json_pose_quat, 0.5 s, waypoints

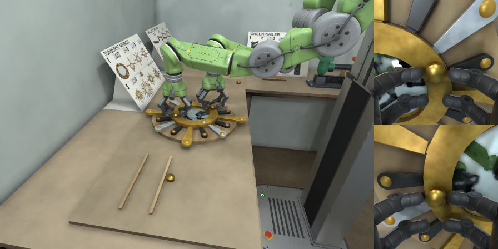R 471 -23 857, 3 -6 -100, 92 39 0, 27, tips 19 -22 131, 18 22 131, -18 16 129, -18 -16 129. L 607 70 858, 1 -7 -100, 100 7 0, 28, tips 18 22 131, 18 -23 131, -18 -16 129, -18 16 129. Base. Camera 420 865 1304, 15 -84 -52, -98 -17 0
{"right": {"position": [0.471, -0.023, 0.857], "rotation": [0.028, 0.554, 0.832, -0.018], "gripper": 0.027, "thumb": [0.019, -0.022, 0.131], "index": [0.018, 0.022, 0.131], "middle": [-0.018, 0.016, 0.129], "ring": [-0.018, -0.016, 0.129]}, "left": {"position": [0.607, 0.070, 0.858], "rotation": [0.026, 0.683, 0.730, -0.024], "gripper": 0.028, "thumb": [0.018, 0.022, 0.131], "index": [0.018, -0.023, 0.131], "middle": [-0.018, -0.016, 0.129], "ring": [-0.018, 0.016, 0.129]}, "base": [0.000, 0.000, 0.000]}

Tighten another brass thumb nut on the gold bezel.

{"right": {"position": [0.482, -0.006, 0.857], "rotation": [0.033, -0.002, 0.999, 0.000], "gripper": 0.026, "thumb": [0.019, -0.021, 0.131], "index": [0.018, 0.021, 0.131], "middle": [-0.018, 0.020, 0.130], "ring": [-0.018, -0.020, 0.130]}, "left": {"position": [0.623, 0.083, 0.858], "rotation": [0.034, 0.162, 0.986, -0.003], "gripper": 0.025, "thumb": [0.018, 0.021, 0.131], "index": [0.018, -0.021, 0.131], "middle": [-0.018, -0.020, 0.130], "ring": [-0.018, 0.020, 0.131]}}
